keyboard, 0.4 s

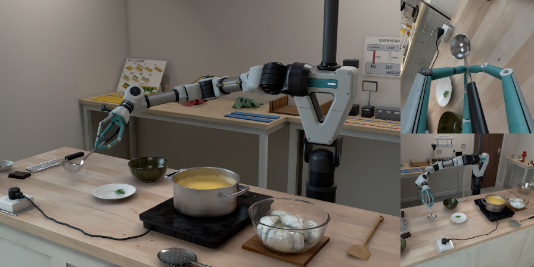R -407 535 1887, -43 57 -70, 31 82 48, 3, tips 0 -8 198, 7 5 198, -6 4 198. Base. Camera 646, 0 25 97, 100 1 0

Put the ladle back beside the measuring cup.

> d5 r6 s4 i1 q1 x3 middle 1 1 0
